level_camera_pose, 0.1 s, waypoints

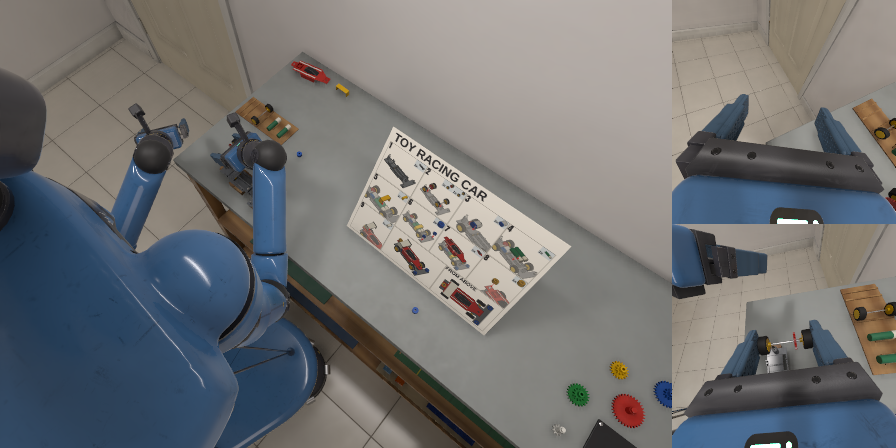R -304 916 658, -63 58 52, 64 -1 77, 69. L -472 902 711, -24 57 79, 96 0 29, 94. Base. Camera 1002, -2 90 43, 100 2 0
R424729415437558552564499577069 L382726428476557579596500529094 B500500500

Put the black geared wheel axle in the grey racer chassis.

R423736408440562551565500576059 L382725428
